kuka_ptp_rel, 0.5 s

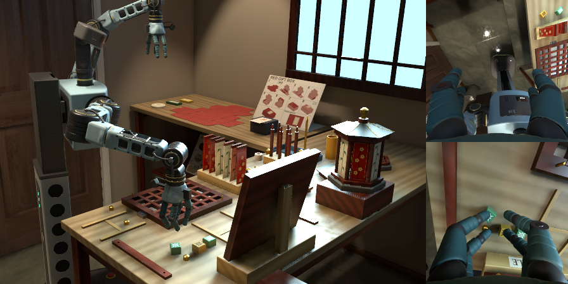R joints 74 126 -89 89 101 -78 -69, 164 -677 90, 2 2 -100, 86 52 2, 22, tips 18 -19 131, 19 19 131, -19 19 131, -19 -19 131. L joints 164 11 -135 63 -20 111 -55, 396 113 503, 0 0 -100, 0 -100 0, 112, tips 19 66 131, 19 -66 131, -19 -66 131, -19 66 131. Torso joints 665. Base. Camera -323 -1882 765, 43 85 -30, 89 -45 2

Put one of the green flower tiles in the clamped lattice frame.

R: PTP_REL {A1 0.30, A2 -1.42, A3 -2.38, A4 -3.41, A5 0.42, A6 1.64, A7 -2.81}
R: GRIP(21.8)
